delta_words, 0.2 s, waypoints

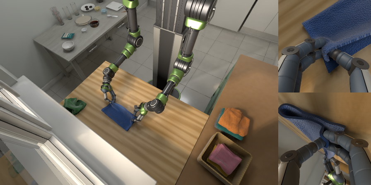R -287 1000 543, 27 64 -72, 56 51 65, 0, tips 0 -6 142, 12 6 144, -12 6 144. L -106 999 394, -64 67 -36, -28 23 93, 0, tips 0 7 142, 12 -6 145, -12 -4 144. Base. Camera 1833, -6 85 53, 100 7 0

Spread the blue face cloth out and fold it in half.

R right 1 down 3 away 1t500514492i500489495m500489495 L right 1 down 3 away 1 tipaway 0t500485493i500513494m500511495 B500500500
